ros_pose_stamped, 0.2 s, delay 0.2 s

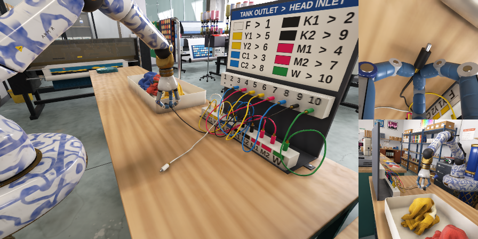R 593 203 891, 7 2 -100, 100 -3 7, 3, tips 0 -14 132, 10 6 131, -1 3 132. Base. Camera 288 -480 1190, 41 80 -44, 88 -47 -3
pose: {position: {x: 0.5931, y: 0.2028, z: 0.8907}, orientation: {x: 0.717, y: 0.697, z: 0.032, w: 0.019}}
gripper: {position: 0.0035}
thumb: {thumb_x: 0.0000, thumb_y: -0.0142, thumb_z: 0.1324}
index: {index_x: 0.0102, index_y: 0.0062, index_z: 0.1314}
middle: {middle_x: -0.0015, middle_y: 0.0027, middle_z: 0.1325}
base: {forward: 0.0000, left: 0.0000, turn_left: 0.000}

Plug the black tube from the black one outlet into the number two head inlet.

pose: {position: {x: 0.6294, y: 0.1747, z: 0.9372}, orientation: {x: 0.879, y: 0.465, z: 0.091, w: 0.049}}
gripper: {position: 0.0000}
thumb: {thumb_x: 0.0000, thumb_y: -0.0080, thumb_z: 0.1283}
index: {index_x: 0.0047, index_y: 0.0027, index_z: 0.1274}
middle: {middle_x: 0.0060, middle_y: -0.0034, middle_z: 0.1260}
base: {forward: 0.0001, left: 0.0000, turn_left: 0.000}
